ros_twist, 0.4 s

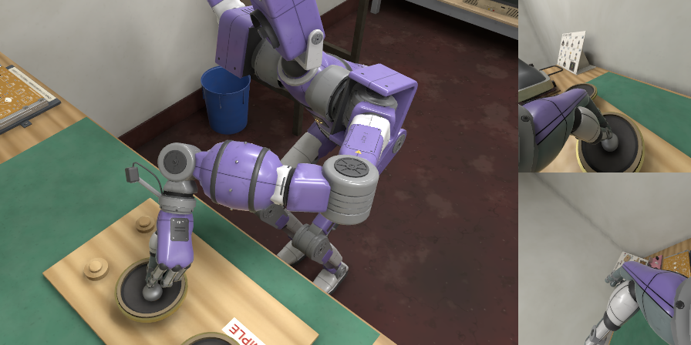R 469 -234 473, 89 45 -9, 45 -89 -4, 96, tips 15 -12 123, 21 106 124, 4 106 125, -13 107 122. L 689 155 99, 42 -18 -89, -39 -92 0, 0, tips 16 -41 125, 17 -52 126, 6 -43 68, -10 -41 61. Base. Camera 874 630 863, -48 -50 -72, -72 69 0

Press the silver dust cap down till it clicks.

right_twist: {linear: {x: 0.000, y: 0.000, z: 0.000}, angular: {x: 0.00, y: 0.00, z: 0.00}}
right_gripper: {position: 0.096}
right_thumb: {thumb_x: 0.000, thumb_y: 0.000, thumb_z: 0.000}
right_index: {index_x: 0.000, index_y: 0.000, index_z: 0.000}
right_middle: {middle_x: 0.000, middle_y: 0.000, middle_z: 0.000}
right_ring: {ring_x: 0.000, ring_y: 0.000, ring_z: 0.000}
left_twist: {linear: {x: -0.137, y: 0.055, z: 0.168}, angular: {x: -0.13, y: -0.33, z: 0.00}}
left_gripper: {position: 0.047}
left_thumb: {thumb_x: -0.001, thumb_y: 0.089, thumb_z: 0.000}
left_index: {index_x: -0.004, index_y: -0.093, index_z: 0.001}
left_middle: {middle_x: 0.000, middle_y: 0.000, middle_z: 0.012}
left_ring: {ring_x: 0.000, ring_y: 0.000, ring_z: 0.009}
cmd_vel: {linear: {x: 0.000, y: 0.000}, angular: {z: 0.000}}
